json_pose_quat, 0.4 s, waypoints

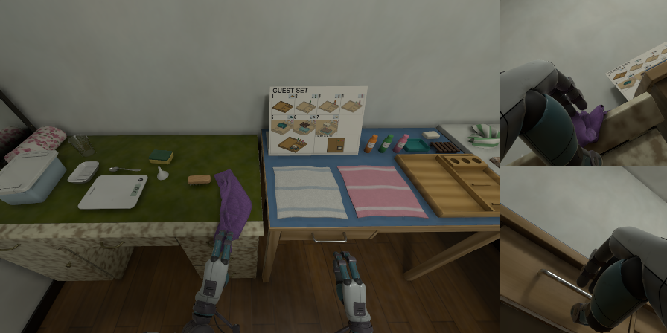R 465 -312 657, 97 1 -24, 24 0 97, 26, tips 21 35 153, 30 81 154, 5 81 154. L 496 78 712, 92 -16 -36, -36 6 -93, 70, tips 21 -13 153, 30 -103 155, 6 -103 155. Base. Head 0 46. Camera 217 0 1394, 70 0 -72, 0 -100 0
{"right": {"position": [0.465, -0.312, 0.657], "rotation": [0.433, 0.555, 0.559, 0.438], "gripper": 0.026, "thumb": [0.021, 0.035, 0.153], "index": [0.030, 0.081, 0.154], "middle": [0.005, 0.081, 0.154]}, "left": {"position": [0.496, 0.078, 0.712], "rotation": [0.362, -0.534, 0.630, -0.432], "gripper": 0.070, "thumb": [0.021, -0.013, 0.153], "index": [0.030, -0.103, 0.155], "middle": [0.006, -0.103, 0.155]}, "base": [0.000, 0.000, 0.000], "head": [-0.002, 0.800]}

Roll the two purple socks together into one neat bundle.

{"right": {"gripper": 0.025, "thumb": [0.022, 0.035, 0.153], "index": [0.030, 0.082, 0.154], "middle": [0.005, 0.082, 0.154]}, "left": {"position": [0.529, 0.073, 0.728], "rotation": [0.355, -0.539, 0.637, -0.422], "gripper": 0.062, "thumb": [0.021, -0.018, 0.153], "index": [0.030, -0.099, 0.155], "middle": [0.006, -0.099, 0.155]}}
